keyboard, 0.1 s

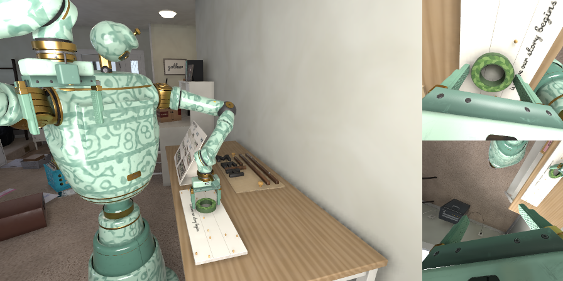R -294 89 435, 0 100 -1, 59 1 81, 110. L -24 517 794, 0 100 1, -97 1 -25, 97. Base. Camera 548, 0 29 96, 100 1 0

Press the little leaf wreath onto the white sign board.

L> z5
